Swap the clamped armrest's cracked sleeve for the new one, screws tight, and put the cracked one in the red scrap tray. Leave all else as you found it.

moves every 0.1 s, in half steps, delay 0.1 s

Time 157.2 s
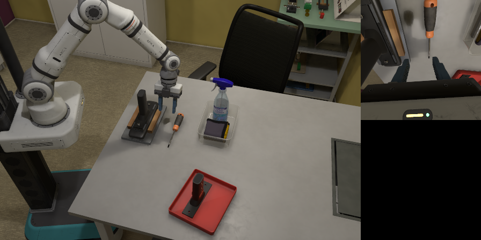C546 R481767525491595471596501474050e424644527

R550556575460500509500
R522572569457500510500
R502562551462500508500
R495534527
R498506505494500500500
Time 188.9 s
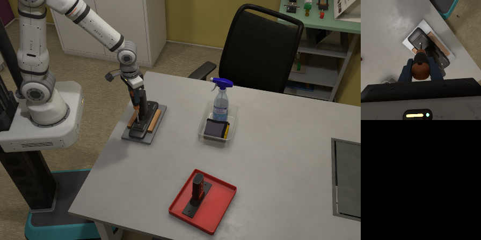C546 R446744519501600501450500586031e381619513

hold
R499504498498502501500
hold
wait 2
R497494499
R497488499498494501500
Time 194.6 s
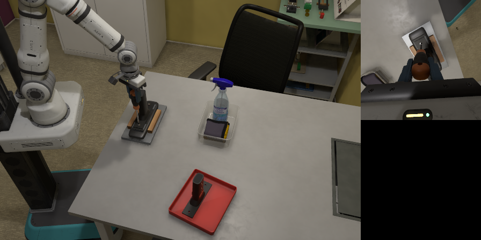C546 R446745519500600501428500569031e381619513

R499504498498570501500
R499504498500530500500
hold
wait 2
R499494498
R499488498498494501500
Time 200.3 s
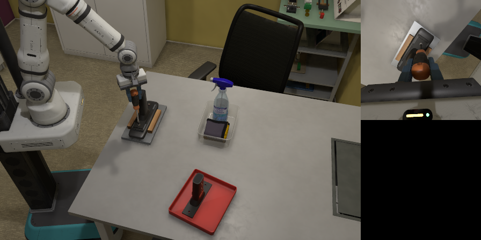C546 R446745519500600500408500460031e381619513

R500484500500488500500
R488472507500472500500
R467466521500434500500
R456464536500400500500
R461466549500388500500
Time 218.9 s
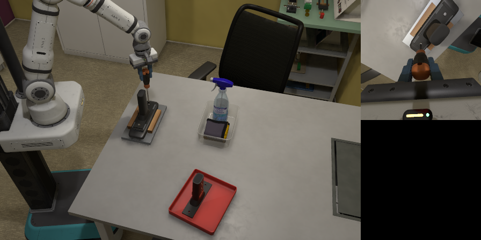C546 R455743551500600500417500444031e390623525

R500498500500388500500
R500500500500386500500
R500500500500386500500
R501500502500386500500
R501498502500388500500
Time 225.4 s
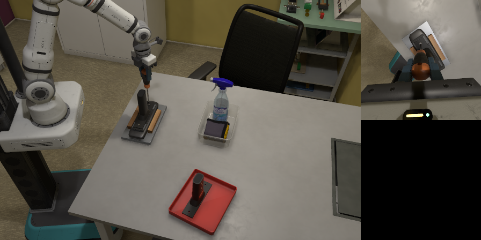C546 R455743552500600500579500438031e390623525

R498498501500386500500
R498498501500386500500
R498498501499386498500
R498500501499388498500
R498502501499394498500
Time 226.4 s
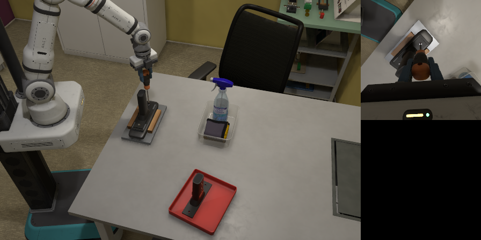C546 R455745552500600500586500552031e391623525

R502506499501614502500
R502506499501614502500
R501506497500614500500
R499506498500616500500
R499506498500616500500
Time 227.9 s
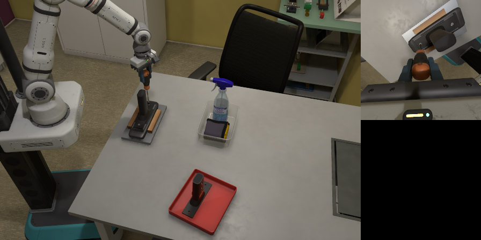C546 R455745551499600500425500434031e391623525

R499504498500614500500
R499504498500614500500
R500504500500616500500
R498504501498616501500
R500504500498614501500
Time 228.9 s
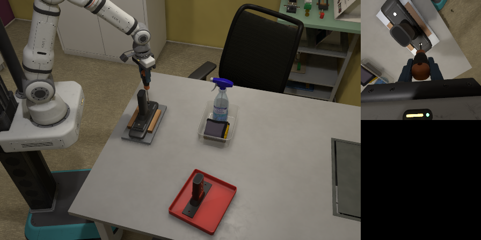C546 R455745552500600501436499577031e391623525

hold
hold
hold
R499494498
R499486498497494499500
R499486498499456498500
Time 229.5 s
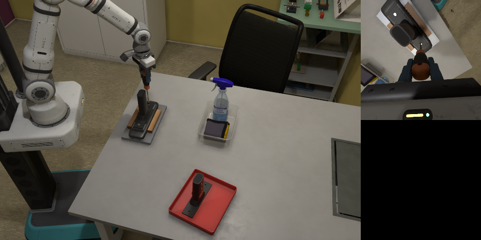C546 R455744552500600500437500577031e391623525

R498494501500416500500
R499500498500392500500
R501500497500388500500
R499498498500388500500
R500498500498388501500
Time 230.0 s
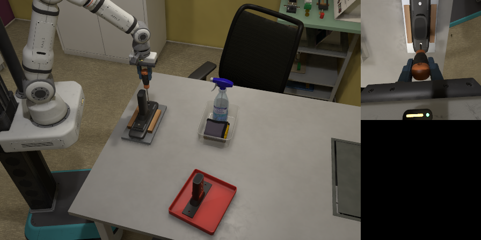C546 R455743551500600500401500510031e390623525

R502500499498386501500
R502500499500386500500
R502498499500388500500
R500498500500388500500
R500498500500386500500
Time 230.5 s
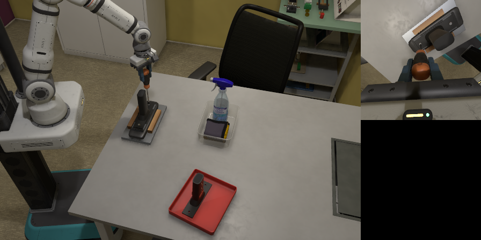C546 R455743551500600500437500423031e390623525

R500500500500386500500
R502500499500388500500
R503500501500388500500
R501500502500388500500
R501498502499386498500
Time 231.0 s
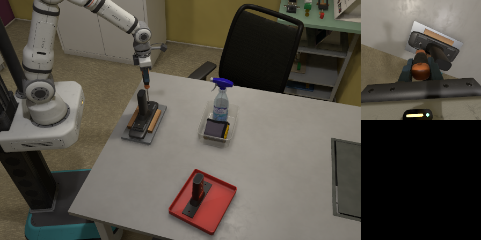C546 R455743551499600500530500405031e391623525

R500498500499386498500
R500498500499386498500
R498500501500388500500
R499500503498388501500
R499500503498388501500
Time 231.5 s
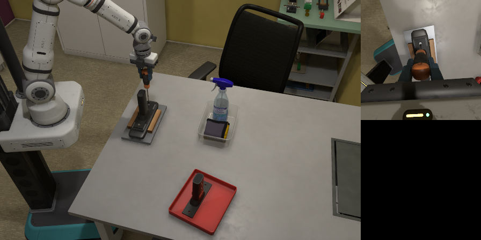C546 R455743552500600500596500473031e390623525

R501498502500386500500
R500498500500386500500
R498500501499394498500
R498510501499432498500
R498516501500480500500
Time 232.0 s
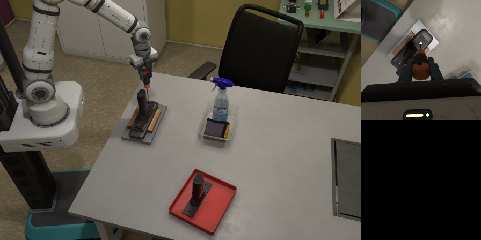C546 R455743552500600499578500563031e390623525

R499514498501536502500
R501506497500580500500
R499504498500602500500
R502504499500608500500
R502504499500608500500
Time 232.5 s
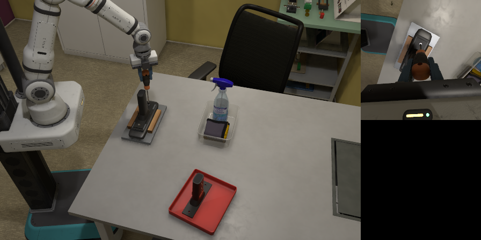C546 R455745552500600500598500519031e392623525

R502504499500608500500
R501504497500608500500
R501504497500610500500
R499504498500610500500
R499504498499608498500
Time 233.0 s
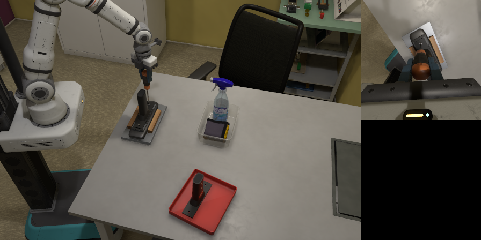C546 R455745552499600500573501432031e392624525

R499504498499608498500
R501504497500608500500
R501504497500608500500
R499504498500608500500
R499504498497610499500
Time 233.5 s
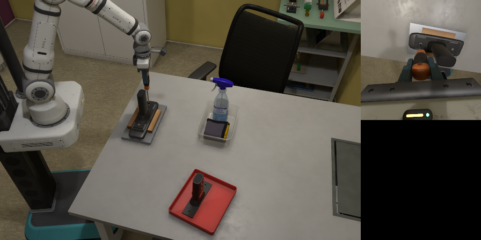C546 R455745551499600501489501401031e392623525

R499504498498610501500
R499504498498610501500
R499504498500604500500
R499504498497570499500
R499504498
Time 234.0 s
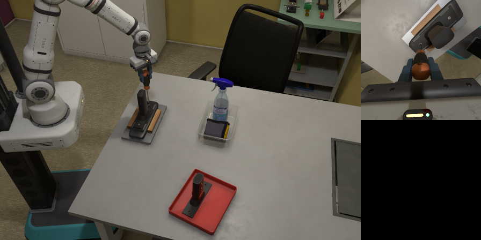C546 R455745551500600501416500445031e391623525

hold
hold
R499502498500496500500
R499498498500486500500
R499490498500486500500
R498476501
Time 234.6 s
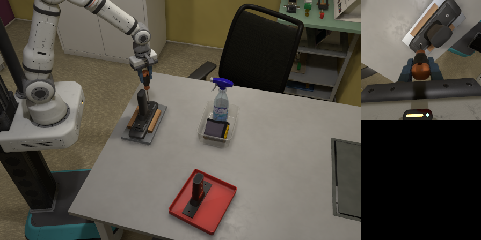C546 R455745551500600500416500445031e391623525

R498460501
R500450500
R500464500
hold
hold
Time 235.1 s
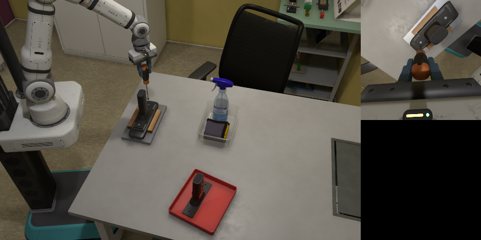C546 R455736551500600500418500443031e386621523

hold
hold
B502500500
B509500500
B519500500
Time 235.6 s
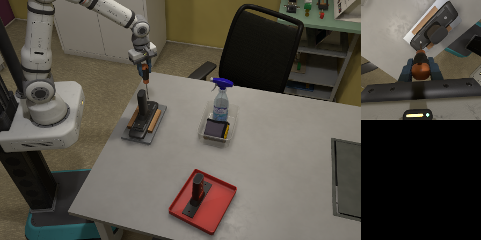C546 R455736551500600500418500443031e386621523

B529500500
B537500500
B543500500
B547500501
B549500501
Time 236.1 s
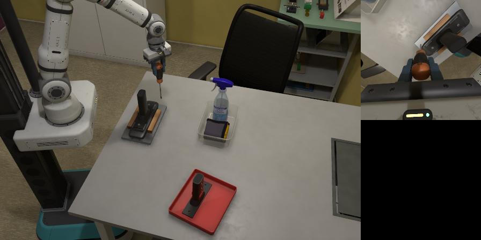C546 R473736553500600500418500443031e401621524

B549500501
B546500501
B541500501
B533500501
B524500501
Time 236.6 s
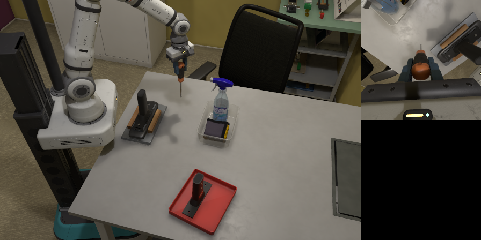C546 R495736554500600500418500443031e425621526

B513500501
hold
hold
hold
hold
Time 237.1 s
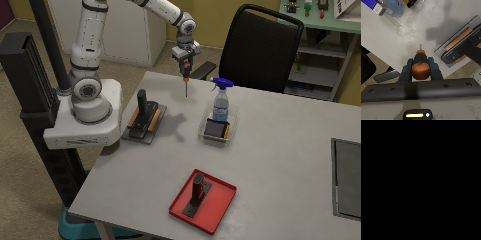C546 R500736555500600500418500443031e431621526

hold
R500496494500502500505 B500500500
R503478463500516500500
R508460426500528500500
R525460403500532500500
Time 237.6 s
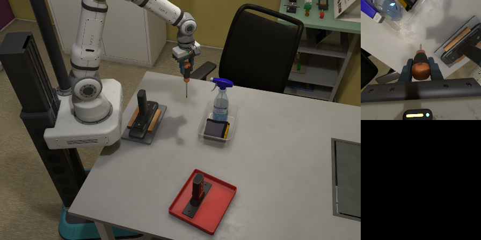C546 R500734550500600500414500449032e430621525

R543476398500528500500
R560494400498524501500
R566500402498522501500
R569504405497520499500
R572508408499518498500
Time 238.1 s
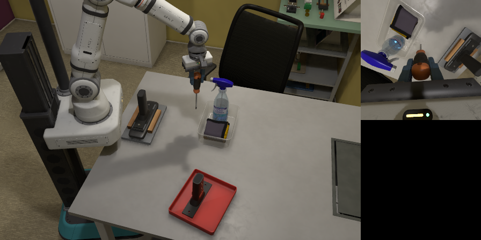C546 R512730525499600501405500470032e433621518

R577512411499516498500
R578516413500516500500
R581518416498518501500
R582520417497518499500
R585522421499516498500
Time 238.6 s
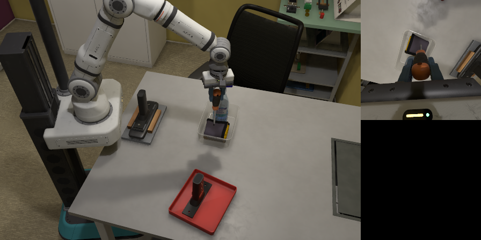C546 R531733503499600500401499485032e449628510

R584524423499516498500
R587528426499518498500
R589530430499518498500
R591532435500518500500
R592536439500520500500
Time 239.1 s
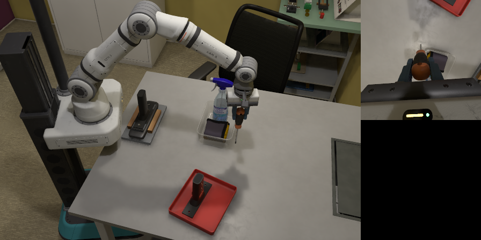C546 R553740484500600501400500500032e467642501

R593542446499522498500
R594548454499524498500
R589558470499528498500
R583566488499530498500
R553560499499520498500
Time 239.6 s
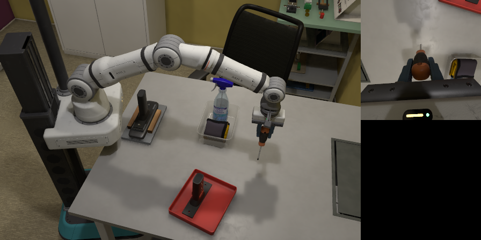C546 R576752472500600501402499521032e486668493

R521544499
R495524476
R484514446
R478522419
R474538403
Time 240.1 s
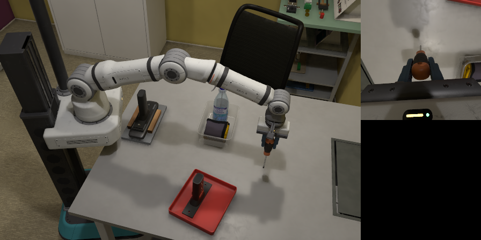C546 R579760465501600501404501527032e491680490

R472556404
R473572407
R476584419497500503500
R479584427
R482590436
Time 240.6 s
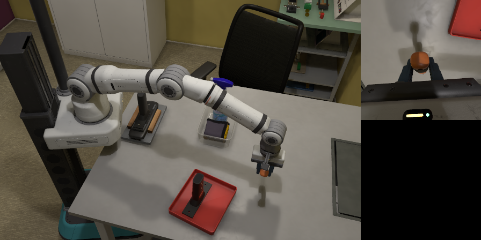C546 R572775443500600501404500528032e490687477

R486596447
R489592459
R493578471
R495550482
R498526494498500501516
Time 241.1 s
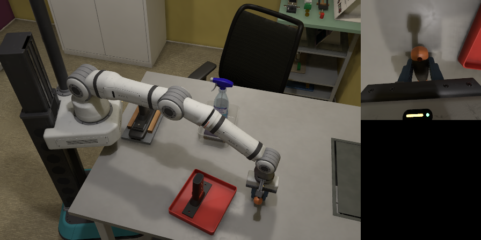C546 R569796432500600501404500527032e490704470

R500506500
hold
hold
hold
hold
R500460500
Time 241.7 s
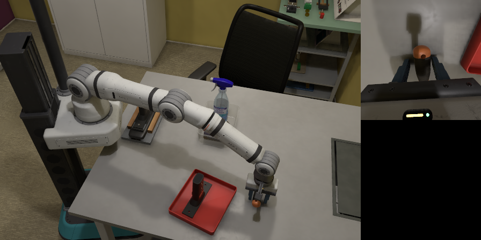C546 R569798431500600500404500527048e491707470

R500422500
R500396500
R496402501
R500402500
R498408501
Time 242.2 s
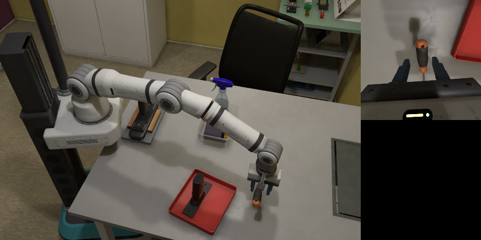C546 R569781431500600500404500527048e489695471

R500440500
R500476500
hold
hold
hold
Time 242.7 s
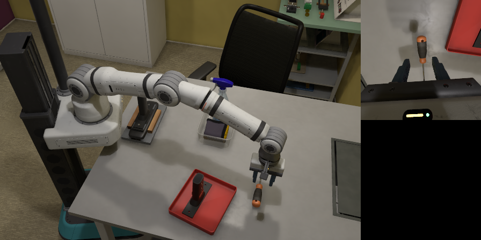C546 R569768431500600500404500527048e487688471

hold
hold
hold
hold
hold
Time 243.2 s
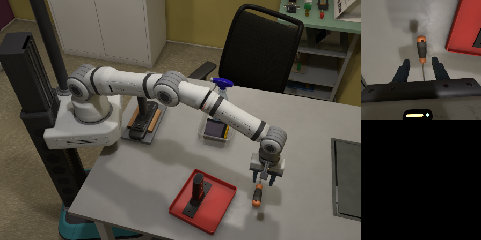C546 R569768431500600500404500527048e487689471

hold
hold
hold
hold
hold
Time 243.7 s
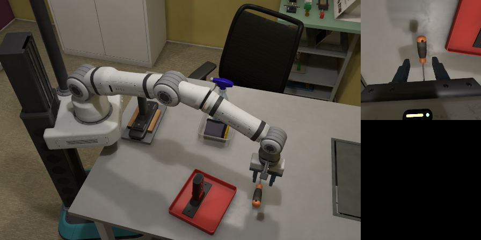C546 R569768431500600500404500527048e487689471

done
